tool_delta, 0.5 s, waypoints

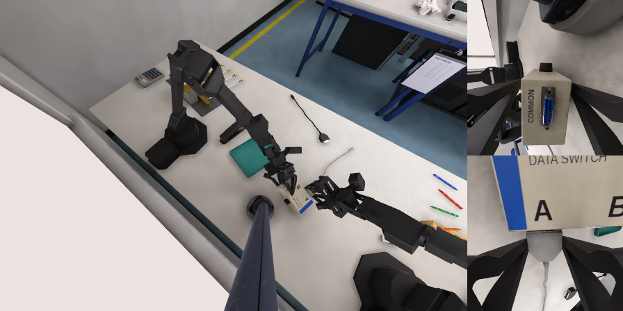R 298 601 130, -24 87 42, -58 -48 66, 39. L 198 580 130, 42 51 -75, -26 86 44, 63. Camera 646, 0 91 42, 100 0 0

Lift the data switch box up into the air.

R500500500500500500496 L500500501500500500478
